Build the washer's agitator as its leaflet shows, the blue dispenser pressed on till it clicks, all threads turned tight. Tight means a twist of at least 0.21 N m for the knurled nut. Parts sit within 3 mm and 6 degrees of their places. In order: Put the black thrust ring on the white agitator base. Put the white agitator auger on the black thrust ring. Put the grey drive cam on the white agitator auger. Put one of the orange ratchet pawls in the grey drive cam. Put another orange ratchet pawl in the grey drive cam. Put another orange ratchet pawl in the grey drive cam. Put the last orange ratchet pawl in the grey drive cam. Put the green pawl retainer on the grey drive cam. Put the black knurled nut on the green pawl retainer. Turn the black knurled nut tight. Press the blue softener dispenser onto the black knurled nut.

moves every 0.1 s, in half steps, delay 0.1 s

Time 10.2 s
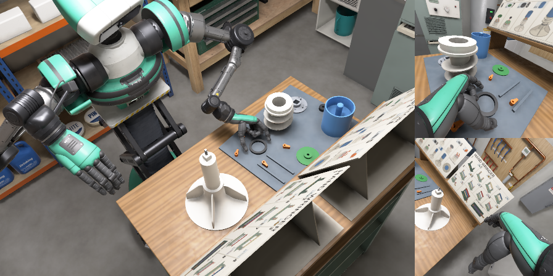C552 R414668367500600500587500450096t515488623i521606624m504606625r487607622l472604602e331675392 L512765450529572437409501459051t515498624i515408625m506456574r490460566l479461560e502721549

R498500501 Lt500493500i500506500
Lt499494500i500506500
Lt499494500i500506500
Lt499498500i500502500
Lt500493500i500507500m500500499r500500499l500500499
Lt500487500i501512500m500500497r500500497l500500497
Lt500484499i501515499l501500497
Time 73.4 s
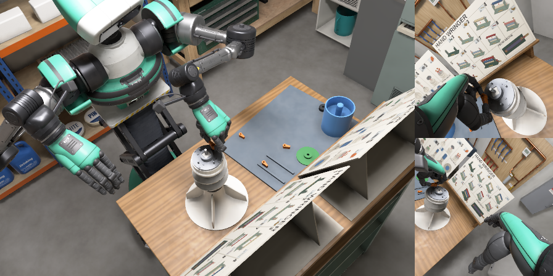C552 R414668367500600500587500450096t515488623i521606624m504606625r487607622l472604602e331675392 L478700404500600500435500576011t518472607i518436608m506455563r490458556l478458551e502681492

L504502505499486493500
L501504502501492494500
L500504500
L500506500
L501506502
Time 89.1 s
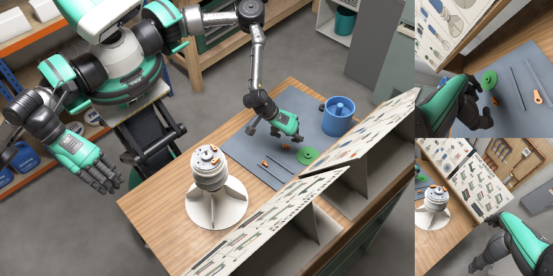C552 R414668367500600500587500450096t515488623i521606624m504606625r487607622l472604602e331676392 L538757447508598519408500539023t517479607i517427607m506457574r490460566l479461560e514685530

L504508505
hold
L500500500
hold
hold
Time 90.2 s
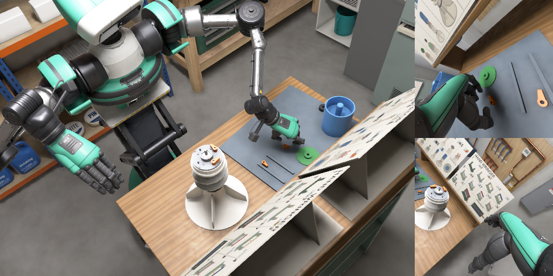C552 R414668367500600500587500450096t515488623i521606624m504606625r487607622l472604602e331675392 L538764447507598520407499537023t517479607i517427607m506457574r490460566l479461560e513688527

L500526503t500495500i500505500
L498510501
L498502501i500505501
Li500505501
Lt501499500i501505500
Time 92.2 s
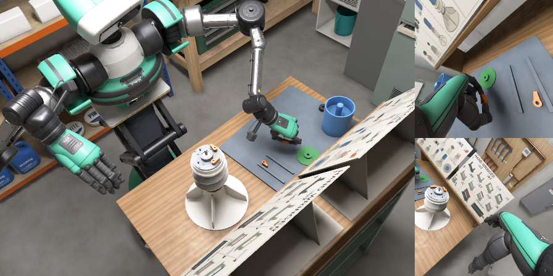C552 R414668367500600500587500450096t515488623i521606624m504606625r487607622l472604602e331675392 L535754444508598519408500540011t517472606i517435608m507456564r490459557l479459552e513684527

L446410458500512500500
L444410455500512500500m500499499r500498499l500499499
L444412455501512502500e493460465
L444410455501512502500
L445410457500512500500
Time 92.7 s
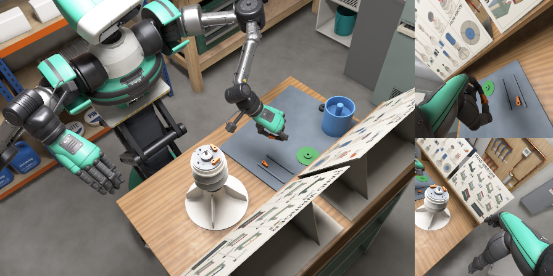C552 R414668367500600500587500450096t515488623i521606624m504606625r487607622l472604602e331675392 L521732434510598518413500549012t517472606i517435608m506455563r490457556l478458550e512675520

L442412456500512500500
L444410455500512500500
L444410455500512500500e480458459
L445410457500512500500
L444412455500512500500
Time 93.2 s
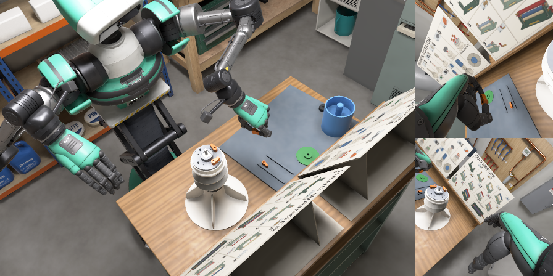C552 R414668367500600500587500450096t515488623i521606624m504606625r487607622l472604602e331675392 L507710423512598517418500558012t517472606i517435608m506455563r490457556l478458550e508666510

L444410455501514502500
L444410455500512500500
L444412455500512500500e462458456
L444418455500512500500e458460454
L441430455500512500500e457466455
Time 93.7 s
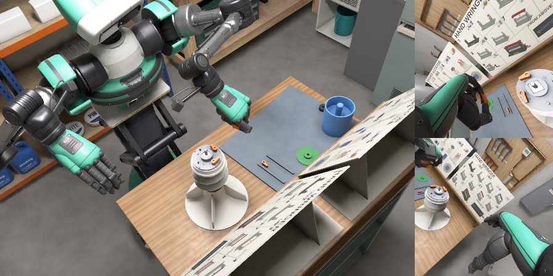C552 R414668367500600500587500450096t515488623i521606624m504606625r487607622l472604602e331675392 L493688411514598516425500566012t517472606i517435608m506455563r490457556l478458550e499656498

L439454452498512501500e457476452
L436480449498512501500
L432514447500512500500
L429540446500512500500
L433556448499512498500
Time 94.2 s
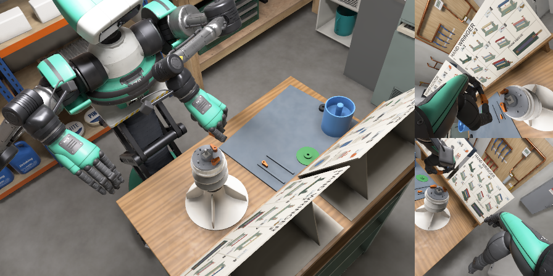C552 R414668367500600500587500450096t515488623i521606624m504606625r487607622l472604602e331675392 L477686398515598515432499574012t517472606i517435608m506455563r490457556l478458550e489655485

L444560455497510500500
L464560475e486518476
L487554490
L497534500
L501516502
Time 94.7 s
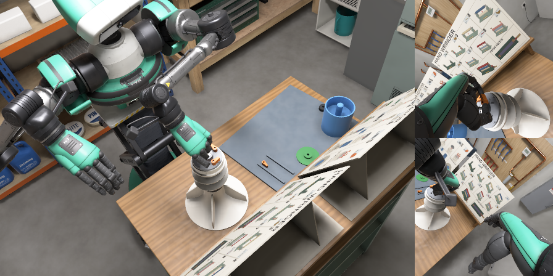C552 R414668367500600500587500450096t515488623i521606624m504606625r487607622l472604602e331675392 L469699392516598514435500576012t517472606i517435608m506455563r490457556l478458550e486659480

hold
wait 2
L500500500
hold
hold
L497500500502502496500
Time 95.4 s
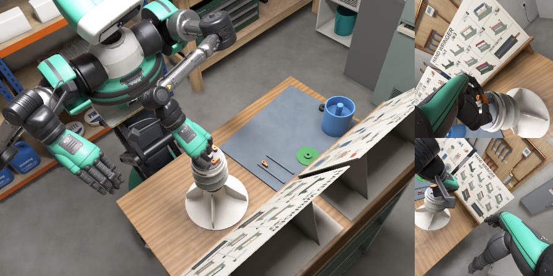C552 R414668367500600500587500450096t515488623i521606624m504606625r487607622l472604602e331675392 L469699392516598513435500576012t517472606i517435608m506455563r490457556l478458550e486660480

L494502499505506491500
L493504501507508489500
L496506501
L500506500
L500506500
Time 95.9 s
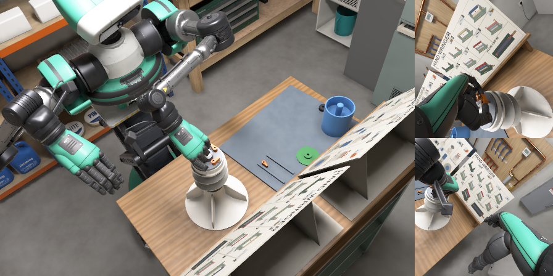C552 R414668367500600500587500450096t515488623i521606624m504606625r487607622l472604602e331675392 L468701392522596516439501579012t517472606i517435608m506455563r490457556l478458550e484660478

L500506500
L500508500
L500510500
L501512502
L500498500
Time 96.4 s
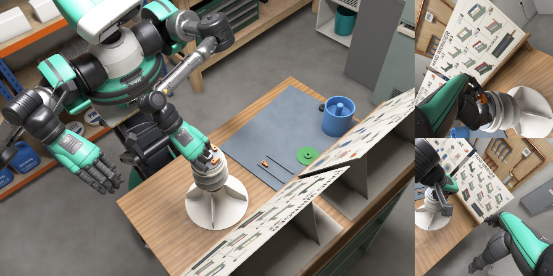C552 R414668367500600500587500450096t515488623i521606624m504606625r487607622l472604602e331675392 L468702392522596516438501579012t517472606i517435608m506455563r490457556l478458550e485660478

hold
L500496500
hold
hold
hold
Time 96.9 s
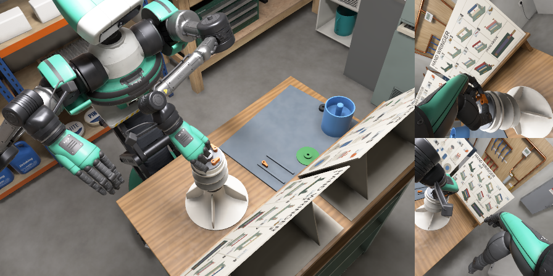C552 R414668367500600500587500450096t515488623i521606624m504606625r487607622l472604602e331675392 L468701392522596516438501579012t517472606i517435608m506455563r490457556l478458550e485660478

L501494502
L501488502
L500488500
L500492500
hold
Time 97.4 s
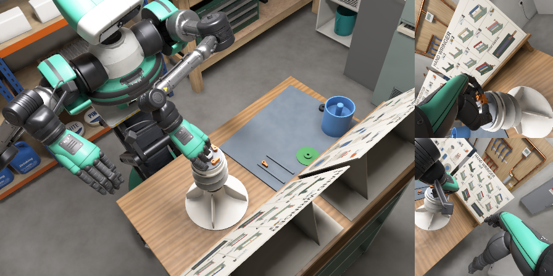C552 R414668367500600500587500450096t515488623i521606624m504606625r487607622l472604602e331675392 L469700392522596516438501579012t517472606i517435608m506455563r490457556l478458550e484659478

L500496500
hold
hold
L498500501
hold
hold
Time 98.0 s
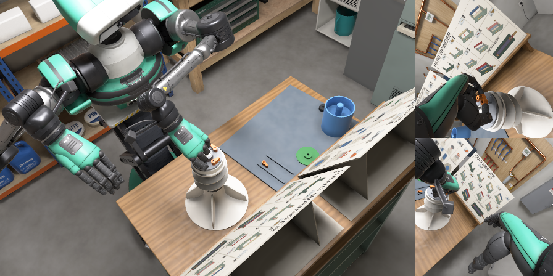C552 R414668367500600500587500450096t515488623i521606624m504606625r487607622l472604602e331675392 L468699392522596516438501579012t517472606i517435608m506455563r490457556l478458550e484659478

hold
L500502500497498500500
L498504501492496499500
L498506504
L500506503
L500506500
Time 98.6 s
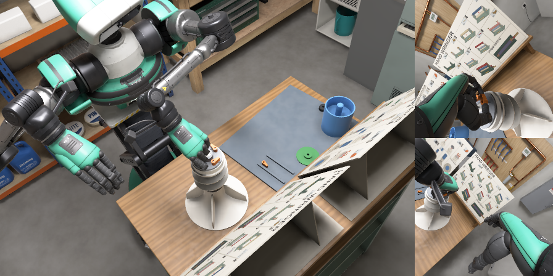C552 R414668367500600500587500450096t515488623i521606624m504606625r487607622l472604602e331675392 L468700392522597513437504578012t517472606i517435608m506455563r490457556l478458550e485660479

L500506500
L500506500
L500508500
L500510500
L500500500
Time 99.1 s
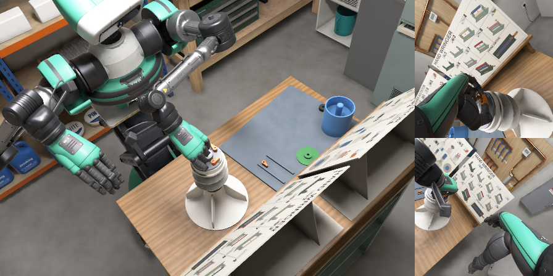C552 R414668367500600500587500450096t515488623i521606624m504606625r487607622l472604602e331675392 L468702392522597512437504578012t517472606i517435608m506455563r490457556l478458550e485660479

L500498500500500500500
hold
hold
hold
hold
L501498502
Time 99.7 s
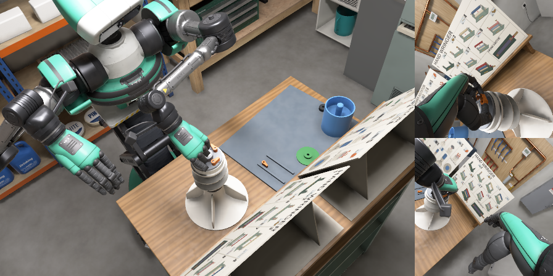C552 R414668367500600500587500450096t515488623i521606624m504606625r487607622l472604602e331675392 L468702392522597512437504578012t517472606i517435608m506455563r490457556l478458550e485660479

L501494502
L501490502
L498490501
L498492501
hold
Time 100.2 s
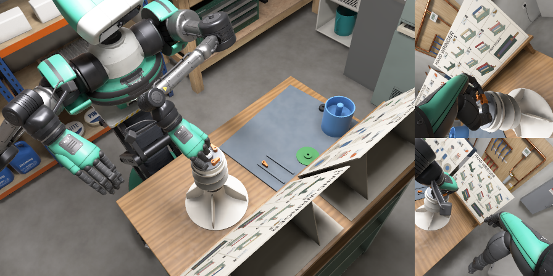C552 R414668367500600500587500450096t515488623i521606624m504606625r487607622l472604602e331675392 L468700392522597512437504578012t517472606i517435608m506455563r490457556l478458550e485660479

hold
hold
L500498500
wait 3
L500504500496500501500
L500506500493500501500
Lt499495497
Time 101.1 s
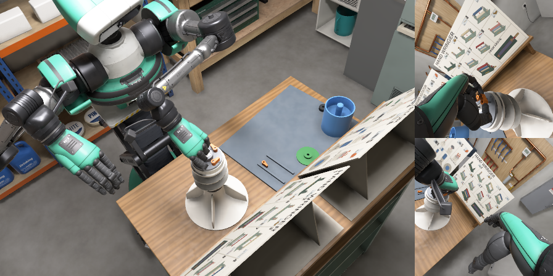C552 R414668367500600500587500450096t515488623i521606624m504606625r487607622l472604602e331675392 L468700392521597511437505578012t517472606i517435608m506455563r490457556l478458550e486660480

hold
hold
hold
L500500500
L500502500
hold
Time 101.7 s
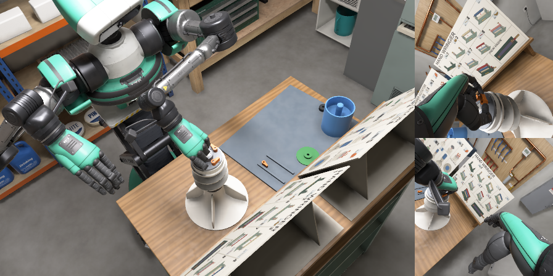C552 R414668367500600500587500450096t515488623i521606624m504606625r487607622l472604602e331675392 L468701392522597509437506577012t517472606i517435608m506455563r490457556l478458550e486660480

L501502502
L501502502
L501504502
hold
L500502500
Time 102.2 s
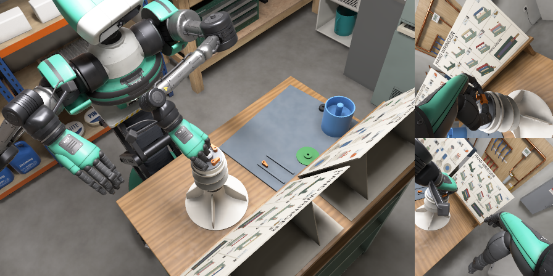C552 R414668367500600500587500450096t515488623i521606624m504606625r487607622l472604602e331675392 L468702392522597509437506577012t517472606i517435608m506455563r490457556l478458550e487661480

L500502500
hold
L501504502
hold
L500502500
L500500500
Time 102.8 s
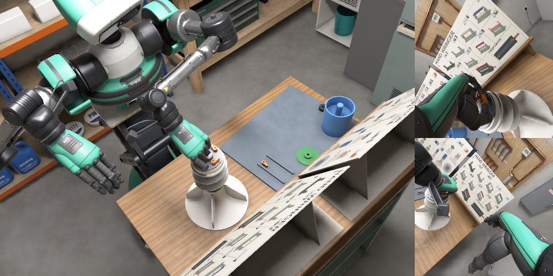C552 R414668367500600500587500450096t515488623i521606624m504606625r487607622l472604602e331675392 L468702392521597509437506577012t517472606i517435608m506455563r490457556l478458550e487661480

L498498501
hold
L502496499
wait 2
L500500500
L500502500
hold
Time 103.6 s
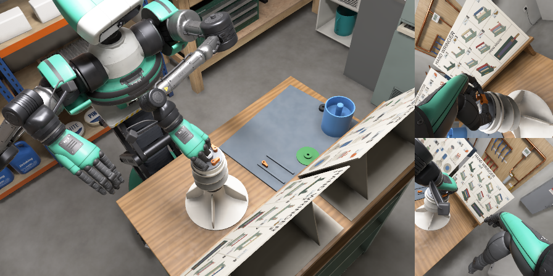C552 R414668367500600500587500450096t515488623i521606624m504606625r487607622l472604602e331675392 L469701392522597509437506577012t517472606i517435608m506455563r490457556l478458550e487661480

L500502500
L501502502
L501504502
hold
hold
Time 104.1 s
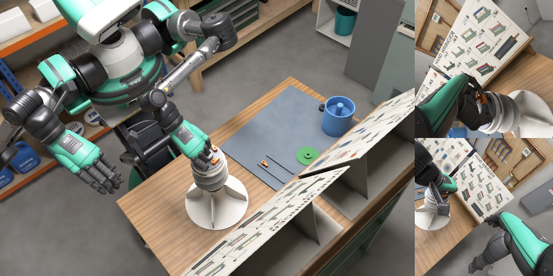C552 R414668367500600500587500450096t515488623i521606624m504606625r487607622l472604602e331675392 L469702392522597509437507577012t517472606i517435608m506455563r490457556l478458550e487661480

L497500500
hold
L497500500
L500502500
hold
L501504502
L500504500
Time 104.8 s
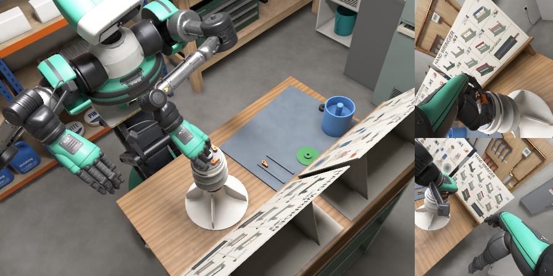C552 R414668367500600500587500450096t515488623i521606624m504606625r487607622l472604602e331675392 L469702392522597509437506577012t516472606i517435608m506455563r490457556l478458550e487661480

L496502501
L498496501
hold
L501498502
hold
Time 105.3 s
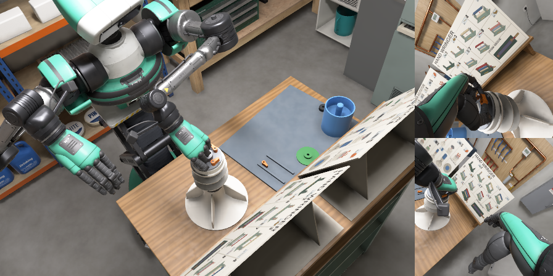C552 R414668367500600500587500450096t515488623i521606624m504606625r487607622l472604602e331675392 L468702392521597509437506578012t516472606i517435608m506455563r490457556l478458550e487661480

L501502502
L501504502
hold
L500502500
L500502500
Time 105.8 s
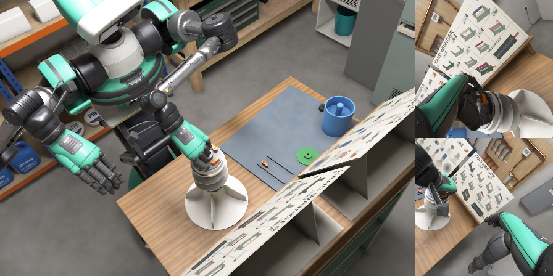C552 R414668367500600500587500450096t515488623i521606624m504606625r487607622l472604602e331675392 L469703392522597509437506577012t517472606i517435608m506455563r490457556l478458550e487662480

L500504500
hold
L501502502
L501502502
hold
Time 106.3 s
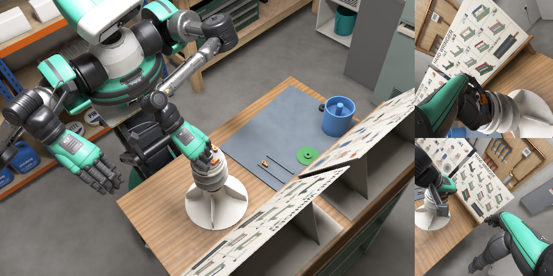C552 R414668367500600500587500450096t515488623i521606624m504606625r487607622l472604602e331675392 L469704392522597509437506577012t517472606i517435608m506455563r490457556l478458550e487662480

L501504502
hold
L501504502
hold
L501502502
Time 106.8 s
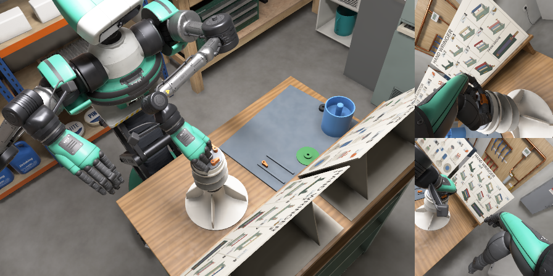C552 R414668367500600500587500450096t515488623i521606624m504606625r487607622l472604602e331675392 L469704392522597509437506577012t517472606i517435608m506455563r490457556l478458550e488662480

L501502502
L501504502
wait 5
L500502500
L500500500
hold
hold
hold
hold
L501498502t500498499i501505498
Lt500501500i500501500
Li500499500
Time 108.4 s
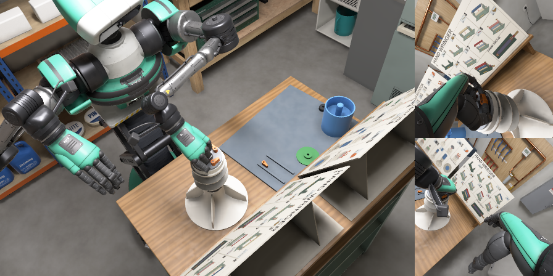C552 R414668367500600500587500450096t515488623i521606624m504606625r487607622l472604602e331675392 L469704392522597510437506577012t517472606i517435608m506455563r490457556l478458550e488662480

Lt500502500i500498500
Lt500502500i500498500
Lt499503500i499497500
Lt499504500i499496500m500501504r500502504l500501503
Lt500502500m500502507
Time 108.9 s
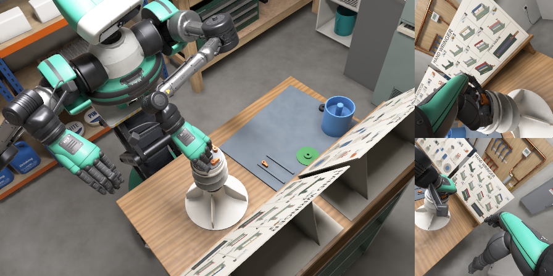C552 R414668367500600500587500450096t515488623i521606624m504606625r487607622l472604602e331675392 L469704392522597509437506577018t516476606i517431608m506455563r490457556l478459551e488662480

Li500498499m500502507r500502507l501502506
L503476500502500503500t500502500i500498499m500500506r500500504l500501503
L507436502508500507500m500500505r500500504
L521408514509500508500r500500502l500500502
L539406530507502505500r500500502
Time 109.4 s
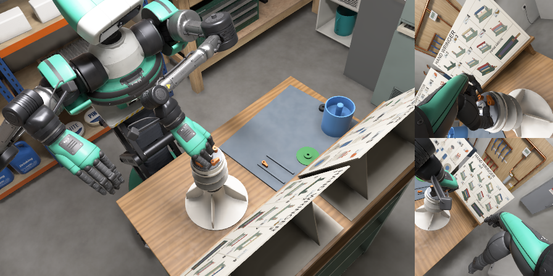C552 R414668367500600500587500450096t515488623i521606624m504606625r487607622l472604602e331675392 L471694393518597513437501578022t516479606i517428607m506457573r490459564l478460556e487659481

L558428544502504503500r500500502e531472549
L563454547l501500502
L562494546500504500500r500501501
L555534541500504500500
L550570537500504500500
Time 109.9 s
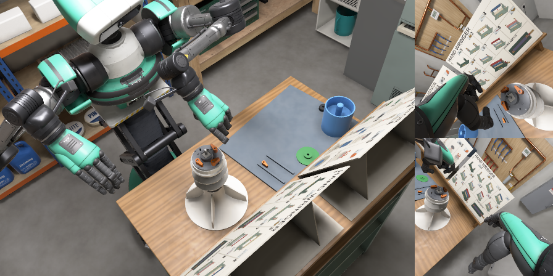C552 R414668367500600500587500450096t515488623i521606624m504606625r487607622l472604602e331675392 L485687404518598513440500580022t516479606i517427607m506457574r490460566l479460559e496658493

L549588535
L547596537500502500500e543542550
L547598537501504502500e538542551
L547596537e535544551
L547598537500504500500e530548550
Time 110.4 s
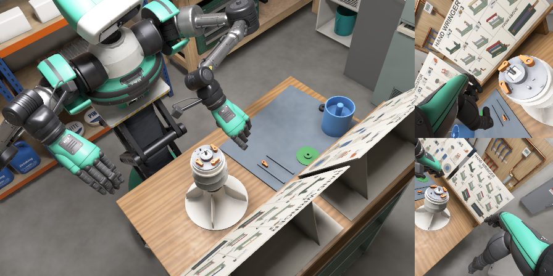C552 R414668367500600500587500450096t515488623i521606624m504606625r487607622l472604602e331675392 L497710413518598513442500581022t516479606i517427607m506457574r490460566l479460559e507668505

L547598537e527544553
L547596537498504501500e522542554
L547598537e517540548
L548596538500504500500
L545598538
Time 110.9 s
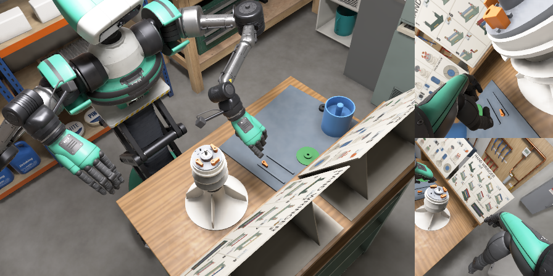C552 R414668367500600500587500450096t515488623i521606624m504606625r487607622l472604602e331675392 L508734422518598512444500583022t516479606i517427607m506457574r490460566l479460559e512679518

L547598537500504500500
L542592533
L534586527
L521562517e501518514
L509534508
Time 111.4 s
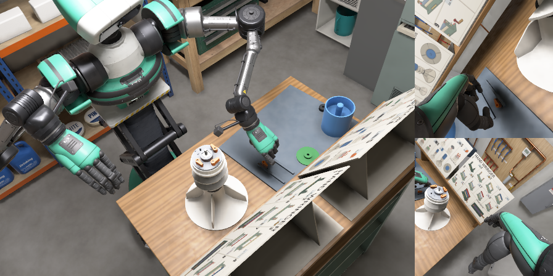C552 R414668367500600500587500450096t515488623i521606624m504606625r487607622l472604602e331675392 L518756429518598512446499584022t516479606i517427607m506457574r490460566l479460559e513688525

L502508503
hold
hold
hold
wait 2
L498522501496500498500
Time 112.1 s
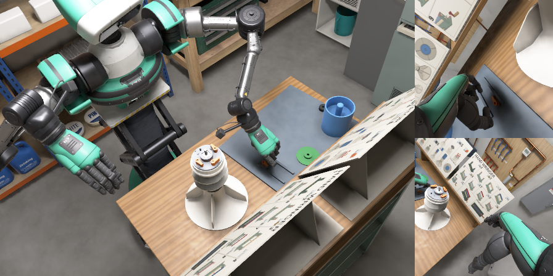C552 R414668367500600500587500450096t515488623i521606624m504606625r487607622l472604602e331675392 L518758429518598512446500584022t516479606i517427607m506457574r490460566l479460559e513688525

L498544501493500498500
L498554501
L500540500t500497500i500503500
L500524500t501495500i501505500
L500510500
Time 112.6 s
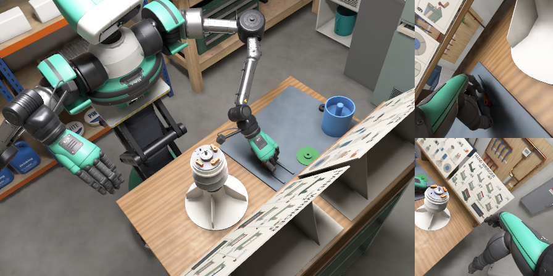C552 R414668367500600500587500450096t515488623i521606624m504606625r487607622l472604602e331675392 L518767429519598509446503584018t517477606i517430607m506457574r490460566l479460559e513692525

Li501505500
L498500501t500498500i500505500
Li500505500
Lt499500500i499500500
Lt500499499i500502499
